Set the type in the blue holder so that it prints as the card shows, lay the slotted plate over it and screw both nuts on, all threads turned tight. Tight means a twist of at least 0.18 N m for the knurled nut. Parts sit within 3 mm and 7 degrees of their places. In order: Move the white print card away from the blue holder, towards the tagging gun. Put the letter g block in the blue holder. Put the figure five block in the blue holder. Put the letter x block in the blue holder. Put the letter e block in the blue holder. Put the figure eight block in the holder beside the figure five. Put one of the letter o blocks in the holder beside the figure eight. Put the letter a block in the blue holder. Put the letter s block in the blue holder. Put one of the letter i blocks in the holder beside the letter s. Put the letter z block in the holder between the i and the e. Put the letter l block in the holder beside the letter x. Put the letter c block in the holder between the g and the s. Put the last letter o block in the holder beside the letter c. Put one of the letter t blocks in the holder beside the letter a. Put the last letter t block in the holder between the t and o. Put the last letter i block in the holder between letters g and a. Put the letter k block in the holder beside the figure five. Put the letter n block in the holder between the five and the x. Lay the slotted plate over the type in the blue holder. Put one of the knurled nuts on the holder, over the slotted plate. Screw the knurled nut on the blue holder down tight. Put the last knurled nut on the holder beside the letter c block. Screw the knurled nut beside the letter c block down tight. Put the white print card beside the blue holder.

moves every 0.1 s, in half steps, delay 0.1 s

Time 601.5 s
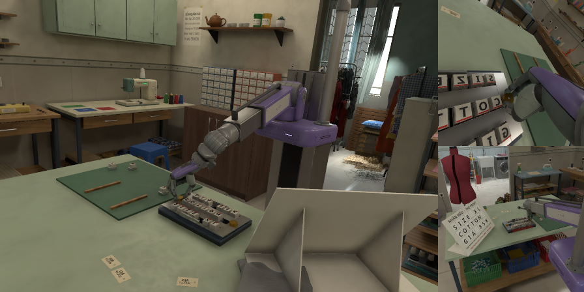C516 R476618495500600500401500490016t515533621i524563622m506565621r492528565l484531557e516562522

R499500504499476501500r500500501l500500501
R499498504499474501500t499500500m500501500r499500500
R499496504500470500500t499500500i500500499m500501500r500500499
R499496501500448500500t498498500i500502500m500503500
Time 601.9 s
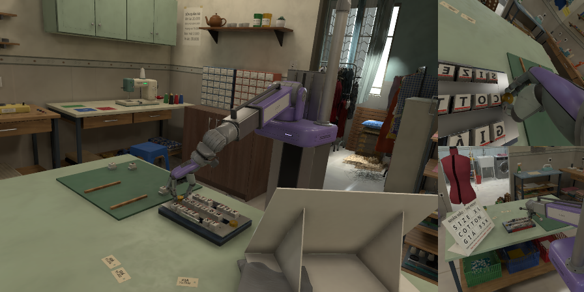C516 R476618496500600500404500472021t516530621i525565623m506567622r492528566l483531557e515562527

R500498503499422499500t498497499i500503500m500504500
R500498503499408499500t499497499i500503500m500502500
R497496503497410500500i500501500m500499500
R499498501497438500500r500500502l500500502
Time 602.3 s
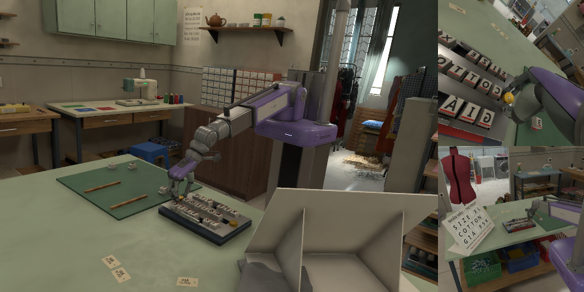C516 R476618496500600501433501426027t514527620i525568622m506570622r492528566l483531557e509561536

R499500501497470500500t501498501i499500500m500500501r500500503l500499505
R500500503499488499500i499501500r499502506l499501508
Rr499502506l499500506
R500500500500500500500t501502500i499500500r499503507l499502509
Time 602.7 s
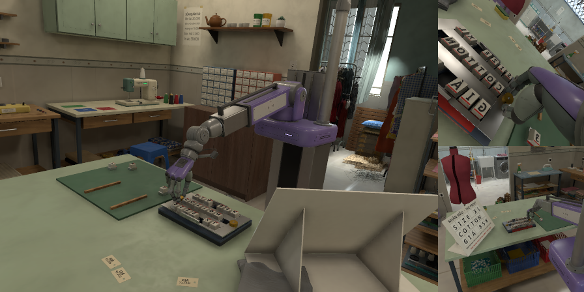C516 R475618496500600500451500413028t515526621i524569623m506569622r492529571l483531563e503562540

Rt501510498i499496499m500496499r500501502l500501504
Rt502522493i499490498m499490497r500500497l501501500
Rt504531487i498484496m499484494l502500496
Rt504529486i498486496r500499496
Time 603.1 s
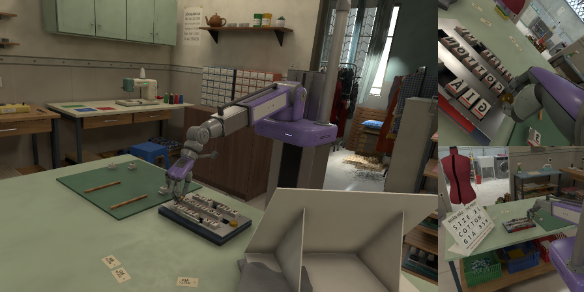C516 R476618496500600500451500413018t516531620i523564622m506565621r492531574l482532566e503562540

R499498501500504500500t504530486i498485496m500486494r500499496l501500496
R499498501500528500500i499484496m500485494r500499496l501500496
R500500500500552500500t503529486r500499496
R500500500500566500500t502527487i498487496m499486494r500499496l501500496
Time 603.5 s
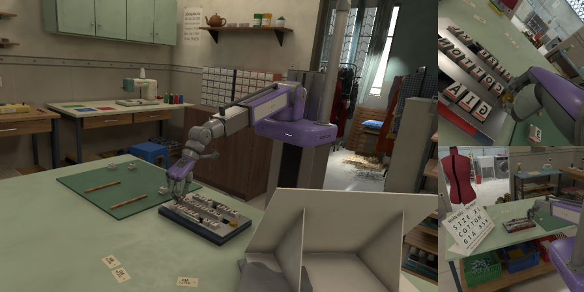C516 R476618496500600500440500420016t515533620i524563622m507565622r492529570l483531561e504562539

R499500501500568500500t504528486i497487496m498485494r500499496
R499500504500570500500t506530485m498483493r500500496
R499500504501570501500t507530485i498487496r500500496l500500499
R499500504501568501500
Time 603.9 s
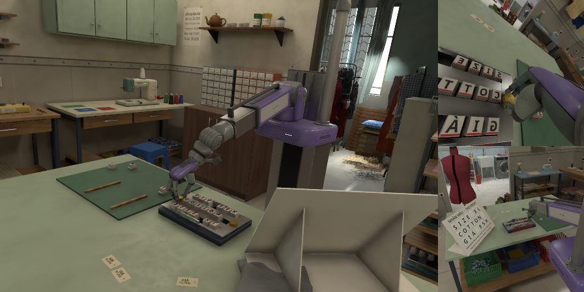C516 R476618495501600500410500457016t513533620i523562622m506565622r492529566l483531557e512562532

R499500504501564501500
R497500506500542500500
R499500507500518500500t509530485m499482492
R499500507
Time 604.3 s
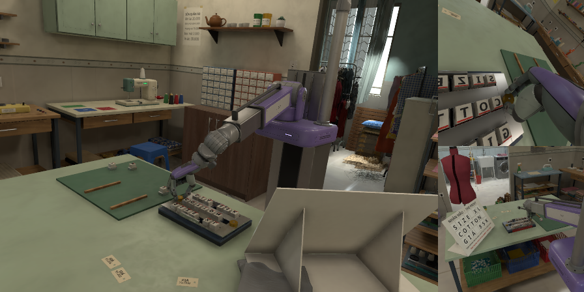C516 R476618495500600499400499491016t511533620i524561622m506565622r492529564l483531557e516562523

hold
hold
R499500504501496499500t505516494i498493498m500492497r500500499
R499500504501488499500t499500500i499500500m500501500r500500501
R499500504501480499500t500499500i500501500r499500500
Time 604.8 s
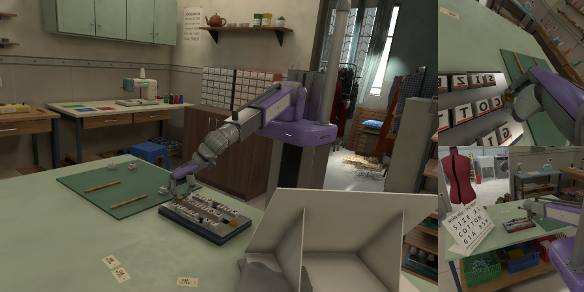C516 R476618495500600499400500491015t512533620i524562622m505564622r492529564l483531557e516562523

R499500504500476500500m500501500r500500499
R499498504500474500500t500500499i500501500r500500499
R500496506500468500500m500501500
R500496503500444500500t499497500i500504500m500504500
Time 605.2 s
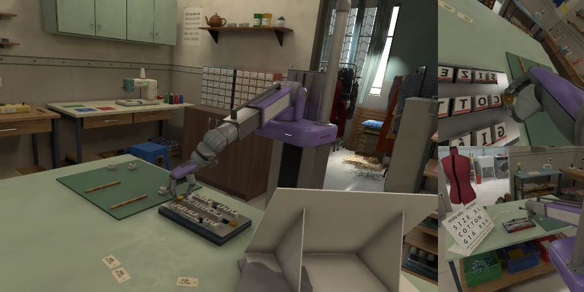C516 R475618495500600500403500475020t513530621i525564622m505566622r492528565l483531557e515562526

R500496503500418500500t499497500
R500498503499404499500m500502500
R499498504499402499500t501497500m501500500r500500503l500499504
R497496503497420500500t502498501i499501500r500501506l500500504
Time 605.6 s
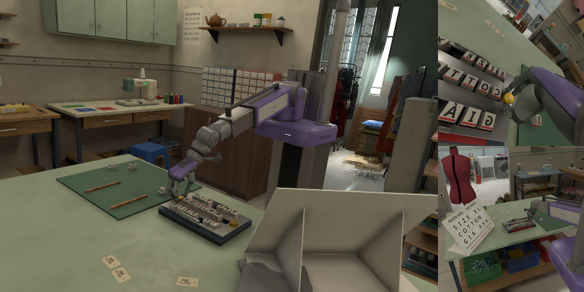C516 R476618496500600501427501431027t512527620i525568622m505570622r492528565l483531557e509561536

R496498501497452500500i499500500
R499500501497478500500i499501500r499502505l500501508
Rt501500501m500500501r499502507l500501509
R500500503r500501503l500500505
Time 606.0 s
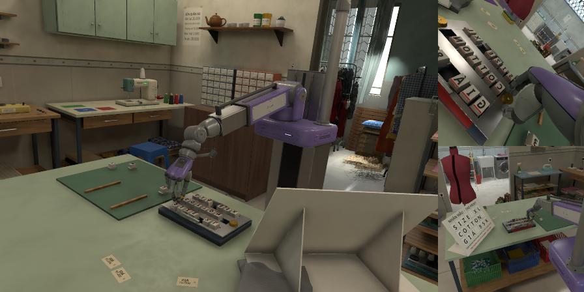C516 R475618496499600500459500409029t514525621i524568622m506569622r492530571l483531562e500562540

Rt501500501r500500502l500501502
Rt501502501i500500501m501498500r500500502l500501503
Rt501505501i500497501m501494500
Rt501509500i500493500m500491500
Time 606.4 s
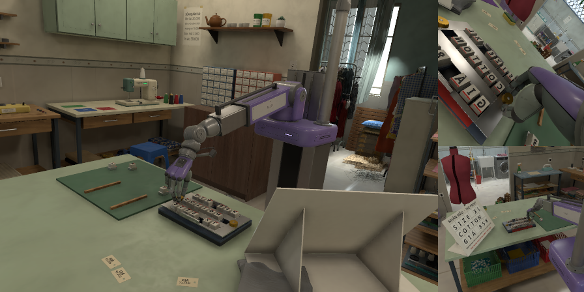C516 R475617496500600500460500408028t514526622i524569623m506568623r492531577l482532569e500562541

Rt501506500m500495500
Rt501507499i500493499m500500499
Rt502509497i500496499m500494498r500500499
Rt503523491i498489498m499487495r500499497l500500498
Rt505534483i497482495m499480491r500499496l501499496
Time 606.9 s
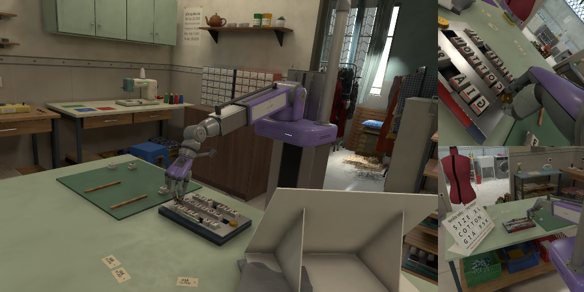C516 R475617496500600500460500408020t514530623i524564623m507565623r491531578l482532570e500561541

R501502501500516500500t506536481i497480494m499479490r500499496
R500502503500546500500t506536481m498479490r500499496l502499496
R501502501500568500500r500499496l501500496
R501502501500574500500m497478490r500499496l501500496
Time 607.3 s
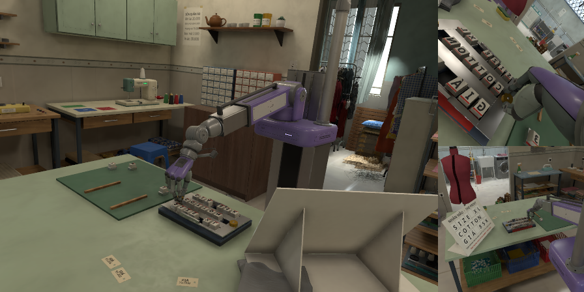C516 R475617496500600500447500415016t514532622i525562623m508564623r492530574l483531565e503561539

R499502501500576500500t509533483m503484492r500499496l501499496
R499502501500576500500t510525489i495486496m503487494r500499496l501500496
R501502501501576501500t511521492i495489497m499488496r500499496
R500502503501576501500t512519493i495490497m500489496r500499496l500500498
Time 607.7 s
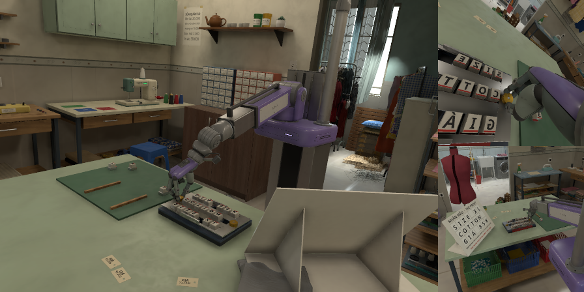C516 R475618496501600500411500454013t509534621i526561623m506562623r492529570l484530560e512561532

R501500501500560500500t513520493i496488497r500500496l500500498
R501502501500532500500t515524490i497486496m498486494
Rt516529486i497482495m499485493r500500497
R501500499t516526488i497483495m500489495r500500497
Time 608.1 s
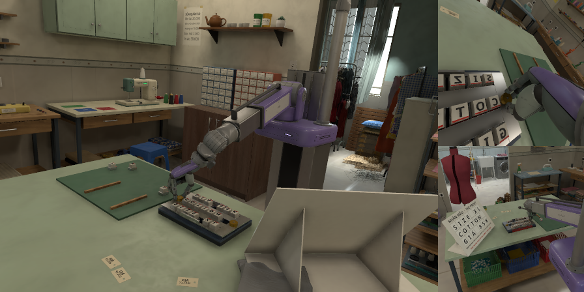C516 R475618496500600500400500491012t508534621i524563623m506560622r492528566l484531557e516562523

R501500499500502500500t517526487i496482494
Rr500501498
Rt517526488i496483495
R503500497500500500500t513519492i497486496m499493496
R503500497500496500500t505507498i499495499m500497499r500500499
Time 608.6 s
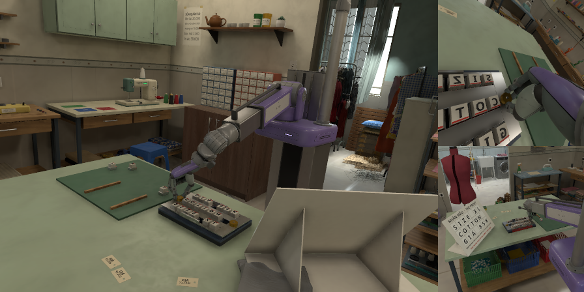C516 R475618496500600500400500492012t508535621i524563623m506559622r492529564l484531556e516562523

R503500497500488500500t500499500i500499500m501500500r500499500
R501500499500480500500i500501500m501500500
R501500499499476499500t501499500m500500499
R503498497499474499500t501499500m500501500
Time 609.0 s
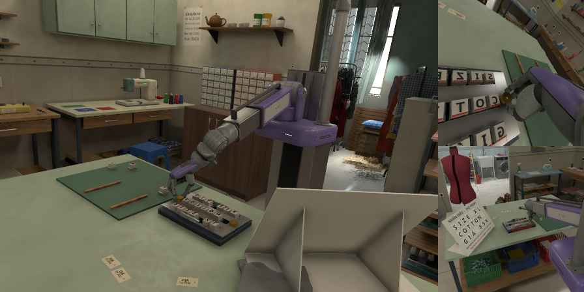C516 R475618497500600500402500482015t508533621i525565623m506561622r492528565l484531556e516562525

R501496496500470500500t500497500i500502500m500503500
R501496496500446500500t502492500i500509500m501508500r500500503l500499503
R501498499499420499500t505492501i499510500m501509500r499501506l499500508
R500498503499406499500t505495501i499505500m500508500l499500507
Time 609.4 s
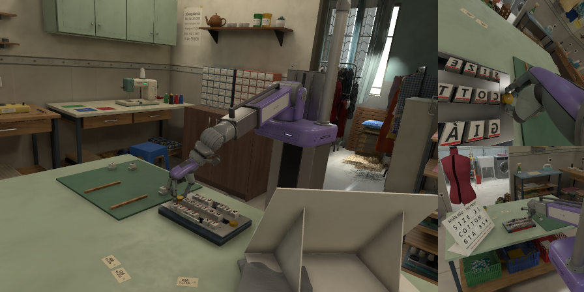C516 R476618496500600501412501452026t509528621i525571624m506567622r492528567l483530558e514561530

R500496503497410500500t504498501i499500500m500503501r499503507l499502509
R499498501497438500500t502500500i500496499
R499500501497468500500t502500500i500496499m500498500r500502505l500501505
R499502501r500501503l500501504
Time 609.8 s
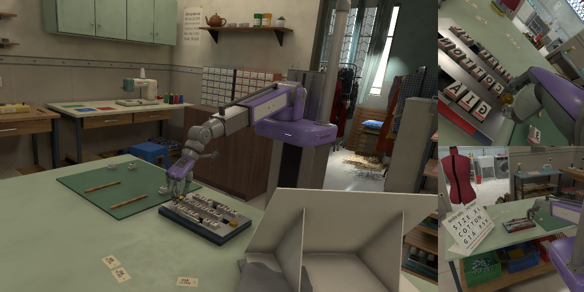C516 R475618496500600501448500415032t514525622i524571623m506571623r491531575l482532567e504561539

R500502503499496499500
hold
Rt501507499i499497500m500496499r500500499
Rt502519494i499491498m499490497r500499496l501500497
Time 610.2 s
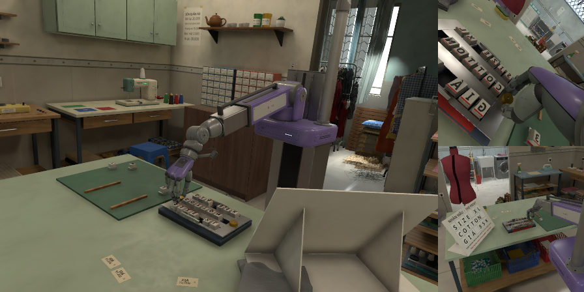C516 R475618496500600500451500413030t515525622i524570623m506570623r491531578l482532570e502562540

Rt503531487i498485496m499484494l501499496
Rt504530485i498484495m499484493r500499496l502499496
R500498500500506500500t503529486i498485496m500486494r500499496l502500496
R500498500500528500500m500486494r500499496l501500496
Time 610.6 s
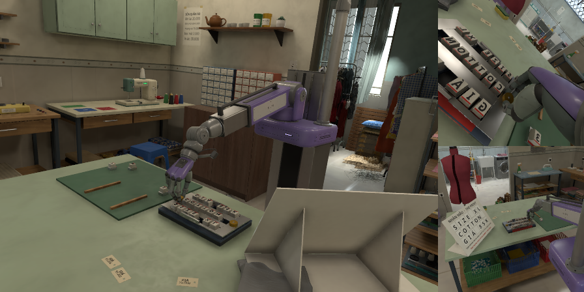C516 R476618496500600500450500413017t516533620i523564622m505564621r492530574l483531565e502562540

R499498501500552500500r500499496l501499496
R499498501500564500500t504529486m499485494r500499496l500499496
R499500501501568501500t505526488i498488497m499486495r500499496l500500496
R497500503501568501500t508528487m499484494r500499496
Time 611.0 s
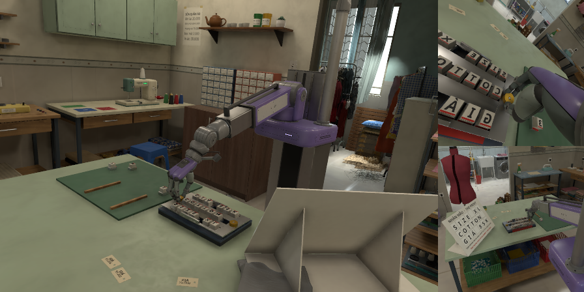C516 R476618496501600500423500437016t511533620i524562622m506565622r492529570l483530560e509562536

R497500503500568500500t510529485i498488496m500484493r500499496l500500498
R499500504500570500500t512529486i497487496r500500496
R497500506501566501500t513529486
R497500506501544501500
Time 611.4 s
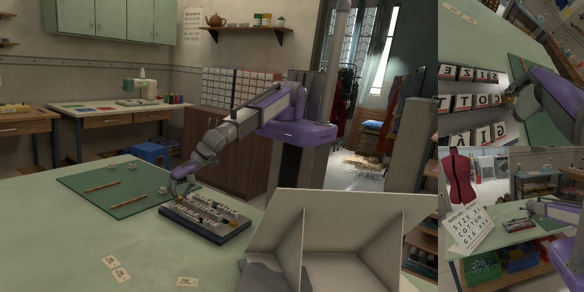C516 R476618495500600499402500480014t509534619i525562622m507565622r492528566l483531557e515562527

Rt515529485r500500497
hold
Rt516530485m499483493
hold
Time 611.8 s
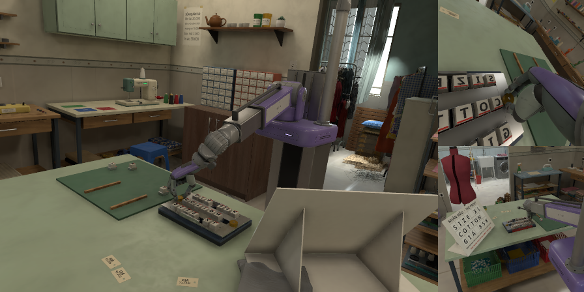C516 R476618495499600500400499492015t509534620i525562622m507565622r492528564l483531557e516562522

R497498506501498499500t509516494i498494498m499491497r500500499
R497500506501494499500t499500500i500499500m499500500r500500501
R499500507500486500500i500501500m500501500r500500501
R499500507499478499500t499500500r499500500
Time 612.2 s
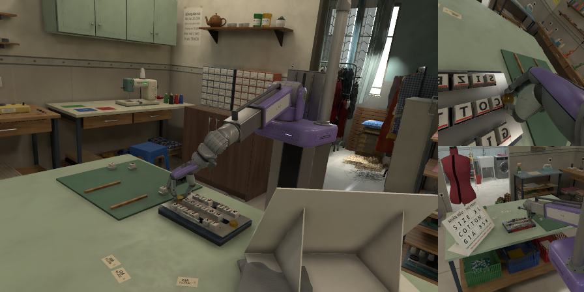C516 R475618495499600500401499488017t509532620i525562622m506565622r492528565l483531557e516562523

R500498506500474497500t500500499i499501500m500501500r500500499
R500496503501474499500m500502500
R500496503500460500500t499497499i500503500m500504500
R500498503499432499500t499497499i500503500
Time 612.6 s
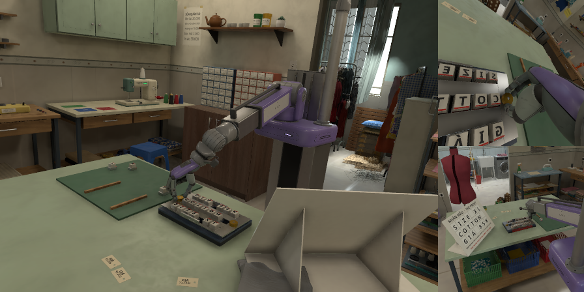C516 R475618496500600501405500470021t509530620i525565622m507567622r492528565l483530557e515562527

R501498504499412499500m500501500
R499496504499404499500t502497501i500502500r500500503l500500504
R497496503497422500500t503497501r499501505l500499504
R497500500497454500500t504498502i499501500r499501505l500501508
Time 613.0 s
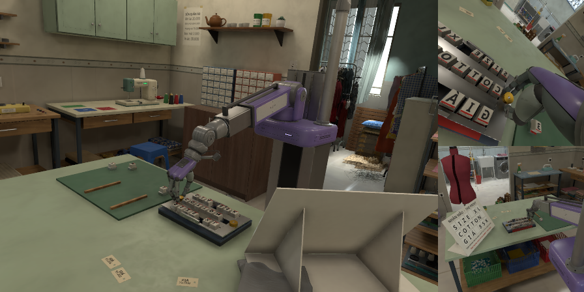C516 R475618496500600501438501421028t510526620i525568622m507569622r492528567l483530559e507561537

R500502500497480500500t504499501l500501505
Rt503500501i499501500m500501500r500501503l499502506
R500500503499498499500t503504500i499500500m499499500r500502506l500502507
Rt503511498i499497500m499496499r500501502l501501503
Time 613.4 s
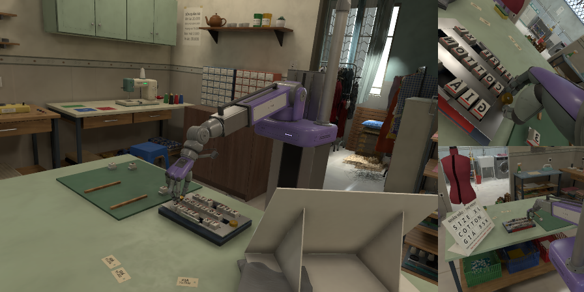C516 R475618496499600500450500413029t513525621i524569622m507570622r492530573l482531565e503562540

Rt504519495i499492499m499491498r500500497l502500498
Rt505529489i499485497m500486495r500499496
Rt505529486i498483495m500485494r500499496l501499496
Rt505530485i498482495m500486494r500499496l501500496
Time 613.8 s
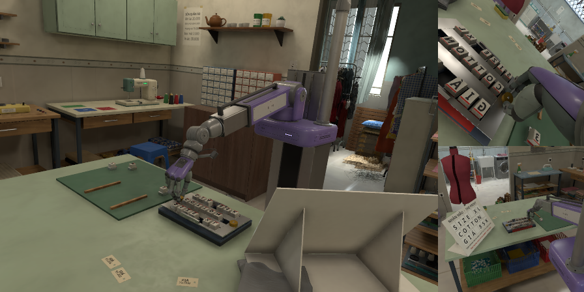C516 R475618496500600500450500413017t515533620i524566622m506563621r492530573l483531565e502562540

R501500499500514500500m499486494r500499496l501500496
R501500499500540500500t504530485r500499496l501500496
R501500499500560500500r500499496l501500496
R500500500500566500500t507530485r500500496
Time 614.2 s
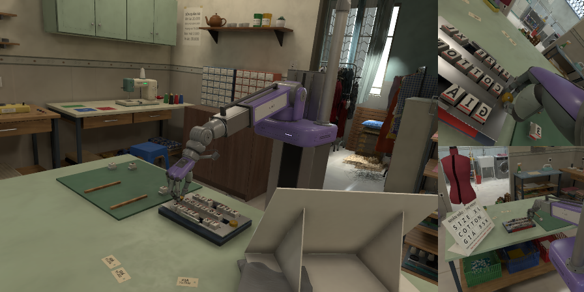C516 R475618496500600500435500424015t512533620i524564622m506563621r492529568l483531560e505562539

R500500500500568500500
R499500501500570500500t512530484i497485495m499484493r500500497
R500500503501570501500
R501500501501570501500t516529484m500484493
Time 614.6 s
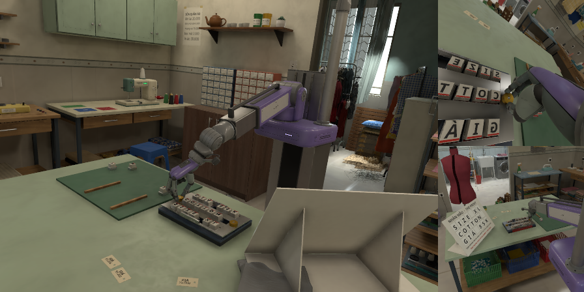C516 R475618496501600500407501462012t507535619i525563622m505562621r492529565l483531557e513562531

R500498500501556501500t517528485i496484494m501488494
R499498501500530500500
Rt512525489i497481495m499485494
R503504497500502500500
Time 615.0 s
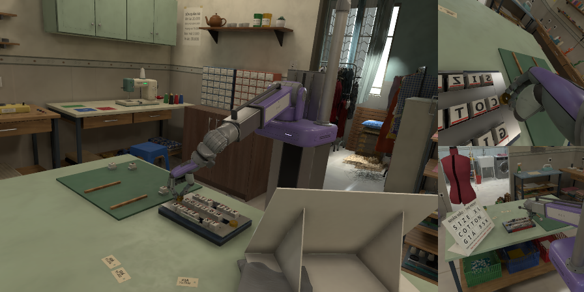C516 R475617497500600500400500492004t507541617i523563622m506557619r492528565l483531557e516562523

hold
hold
R501506496499494499500t511521489i496483494m501492496
R501506496499486499500t510513495i496489497m501497499r499501502l500500502
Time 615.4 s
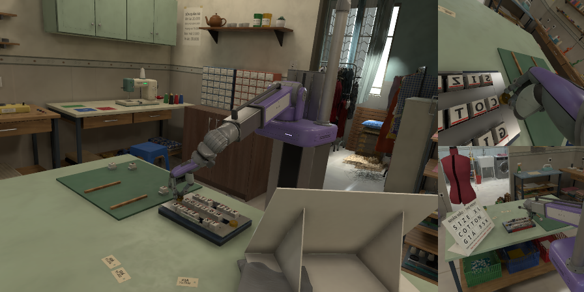C516 R475617497500600501400500493001t507543618i526563623m504554619r492528565l483531557e516561523

R503506494499478499500t508496501i498499499m501508502r500499505l500500509
R503506494499474501500t506484504i499505500m501515504r499501508l499501509
R503504494499472501500t506482504i499506500m501517504r499501506l499501510
R501500493499470499500t507480505i499505500m502519505r499501504
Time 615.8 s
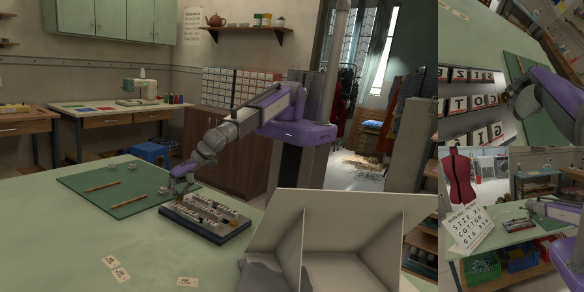C516 R475617497499600501402499478010t510539618i525567623m505560620r492529572l482531564e515561526

R501502496499452499500t508482504m501508502r500501503
R500498500499432499500t502495501i500501500m500501500r500501503
R501498504499420499500t499502500i500499500m500498500r500501502l501501502
R499498504497422500500t498504499i500499500l501501502
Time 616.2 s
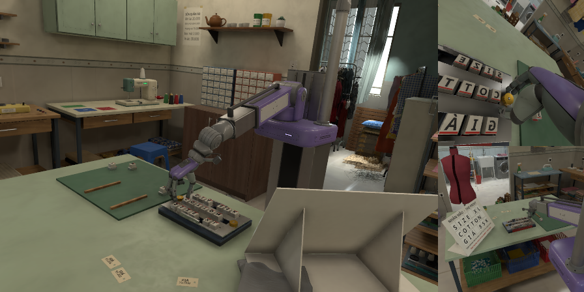C516 R476617495500600501418501443036t517521623i524571623m507572623r491530577l482532569e512561532

R497500503497446500500t498504500r500501501
R497502503497472500500t499503500m500499500
Rt499502500
R500504503500496500500
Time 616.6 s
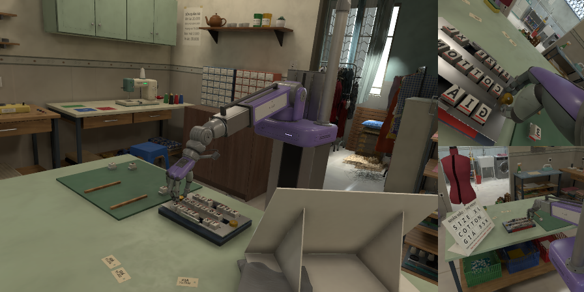C516 R475617496500600500441500419030t516525622i524570623m507570623r491532579l482532570e505561538

hold
Rt499502500i500499500m500497500
Rt499505500i500495500m500494500
Rt499508500i500492500m500491500
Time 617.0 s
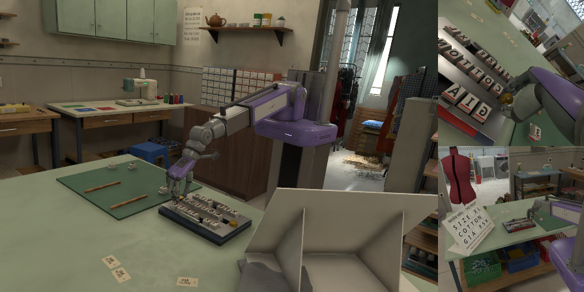C516 R475617496500600501442500419029t516525622i524569623m507569623r491532579l482532570e505561539

Rt499511500i500493500m500494500
R499504501t499505500i499500500m500500499
Rt500507497i499496499m499495498r500500499
Rt502520491i498488497m499487494r500499496l501499497
